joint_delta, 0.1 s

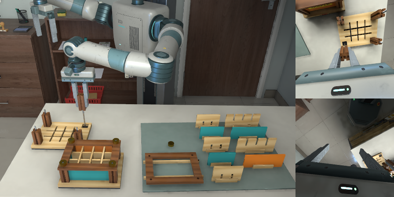R joints 119 54 -88 122 -62 102 -109, 453 -271 310, 0 0 -100, 0 100 0, 128. L joints 90 33 -83 105 -88 96 110, 585 140 139, 0 0 -100, 62 -79 0, 27. Torso joints 598. Base. Camera 1204 1005 801, -66 -53 -52, -63 77 1

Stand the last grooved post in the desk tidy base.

L491502496502491493499473 B500500500
